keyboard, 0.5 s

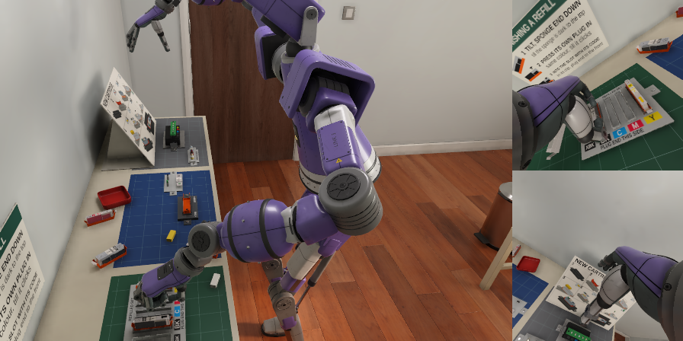R -351 344 1329, 0 100 0, -99 0 -17, 96, tips 15 -12 123, 21 106 124, 4 106 125, -13 107 122. L -185 717 575, -4 100 0, 97 4 23, 16, tips 17 -25 106, 17 -69 108, 6 -44 74, -10 -40 66. Base. Camera 773, 2 52 85, 100 -4 0

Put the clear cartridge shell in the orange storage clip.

L> d3 s89 q38
